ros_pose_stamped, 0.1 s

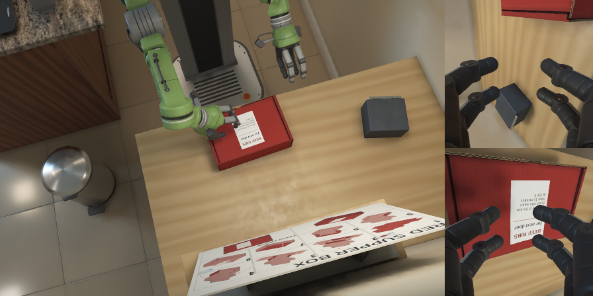R 538 -64 154, -5 46 -88, -9 88 47, 34, tips 18 -27 147, 18 23 147, -18 23 147, -18 -27 147. L 460 181 172, 77 1 -64, -64 0 -77, 44, tips 18 30 146, 18 -30 146, -18 -30 147, -18 29 146. Base. Camera 948 -125 1253, -30 2 -95, 31 95 -8
right_pose: {position: {x: 0.5376, y: -0.0645, z: 0.1538}, orientation: {x: 0.050, y: -0.969, z: -0.240, w: 0.014}}
right_gripper: {position: 0.0336}
right_thumb: {thumb_x: 0.0184, thumb_y: -0.0267, thumb_z: 0.1473}
right_index: {index_x: 0.0184, index_y: 0.0229, index_z: 0.1468}
right_middle: {middle_x: -0.0184, middle_y: 0.0228, middle_z: 0.1467}
right_ring: {ring_x: -0.0184, ring_y: -0.0265, ring_z: 0.1473}
left_pose: {position: {x: 0.4600, y: 0.1809, z: 0.1720}, orientation: {x: -0.643, y: 0.638, z: -0.298, w: 0.302}}
left_gripper: {position: 0.0439}
left_thumb: {thumb_x: 0.0183, thumb_y: 0.0300, thumb_z: 0.1464}
left_index: {index_x: 0.0184, index_y: -0.0298, index_z: 0.1464}
left_middle: {middle_x: -0.0184, middle_y: -0.0297, middle_z: 0.1465}
left_ring: {ring_x: -0.0184, ring_y: 0.0293, ring_z: 0.1464}
base: {forward: 0.0000, left: 0.0000, turn_left: 0.000}

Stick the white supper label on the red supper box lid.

right_pose: {position: {x: 0.5411, y: -0.1297, z: 0.1680}, orientation: {x: 0.051, y: -0.969, z: -0.240, w: 0.016}}
right_gripper: {position: 0.0303}
right_thumb: {thumb_x: 0.0184, thumb_y: -0.0231, thumb_z: 0.1466}
right_index: {index_x: 0.0184, index_y: 0.0226, index_z: 0.1470}
right_middle: {middle_x: -0.0184, middle_y: 0.0226, middle_z: 0.1469}
right_ring: {ring_x: -0.0184, ring_y: -0.0228, ring_z: 0.1467}
left_pose: {position: {x: 0.4606, y: 0.1805, z: 0.1713}, orientation: {x: -0.643, y: 0.638, z: -0.298, w: 0.302}}
left_gripper: {position: 0.0440}
left_thumb: {thumb_x: 0.0183, thumb_y: 0.0302, thumb_z: 0.1464}
left_index: {index_x: 0.0184, index_y: -0.0300, index_z: 0.1464}
left_middle: {middle_x: -0.0184, middle_y: -0.0299, middle_z: 0.1465}
left_ring: {ring_x: -0.0184, ring_y: 0.0297, ring_z: 0.1464}
base: {forward: 0.0001, left: 0.0000, turn_left: 0.000}
